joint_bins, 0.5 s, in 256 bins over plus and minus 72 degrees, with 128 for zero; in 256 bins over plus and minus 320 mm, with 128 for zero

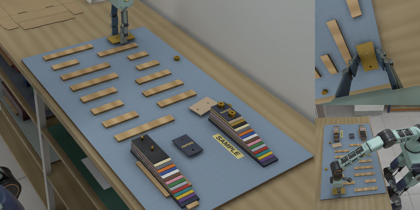R joints -29 67 -17 54 18 61 14, 645 245 39, 0 0 -100, 1 100 0, 55. Torso joints 396. Base. Camera -142 -1113 894, 47 65 -60, 83 -55 5

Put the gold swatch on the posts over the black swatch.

128 128 128 128 128 128 128 83 128 128 128 128
